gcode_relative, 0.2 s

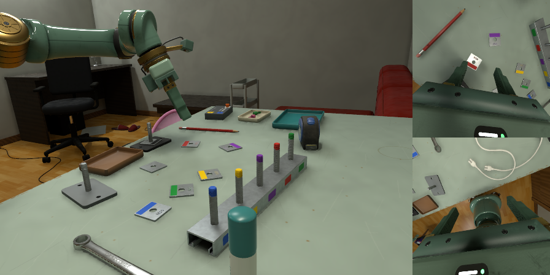R 474 -35 209, 0 0 -100, 0 -100 0, 110. L 505 440 80, 38 18 -91, 73 -66 18, 60. Camera 977 -63 241, -60 74 -31, 79 62 -6

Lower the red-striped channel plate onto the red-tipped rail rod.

T2 G91 G1 X2.7 Y8.0 Z-24.4 A7.7 B1.8 C-12.6 S60.4
